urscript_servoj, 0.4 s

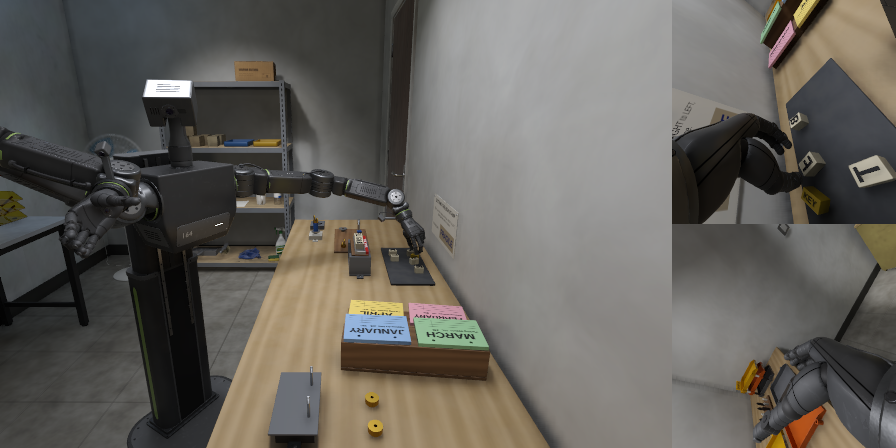R joints 20 128 -10 142 -138 77 35, 437 -428 408, 99 -15 2, -13 -92 -38, 81, tips 13 -10 103, 18 89 104, 3 90 105, -11 90 102, -24 88 86. L joints 79 63 -92 44 127 -49 -80, 597 555 68, 19 22 -96, -76 65 -1, 32, tips 13 -17 105, 20 -61 105, 5 -62 105, -8 -34 55, -18 -33 50. Torso joints 689. Base. Camera 1015 -708 566, -49 82 -29, 86 52 0
servoj([0.3491, 2.2268, -0.1719, 2.4836, -2.4132, 1.3375, 0.6195]) # right
rq_move(0) # right
set_thumb([0.013, -0.010, 0.103]) # right
set_index([0.018, 0.089, 0.104]) # right
set_middle([0.003, 0.090, 0.105]) # right
set_ring([-0.011, 0.090, 0.102]) # right
set_little([-0.024, 0.088, 0.086]) # right
servoj([1.3844, 1.0920, -1.6061, 0.7713, 2.2185, -0.8620, -1.3960]) # left
rq_move(155) # left
set_thumb([0.013, -0.017, 0.105]) # left
set_index([0.020, -0.061, 0.105]) # left
set_middle([0.005, -0.062, 0.105]) # left
set_ring([-0.008, -0.034, 0.055]) # left
set_little([-0.018, -0.033, 0.050]) # left
set_torso([0.689])
set_base([0.000, 0.000, 0.0000])

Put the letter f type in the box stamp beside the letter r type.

servoj([0.3481, 2.2267, -0.1712, 2.4833, -2.4134, 1.3378, 0.6198]) # right
servoj([1.3760, 1.0846, -1.6055, 0.7619, 2.2150, -0.8549, -1.4032]) # left
set_ring([-0.008, -0.033, 0.055]) # left
set_base([0.000, 0.000, -0.0001])
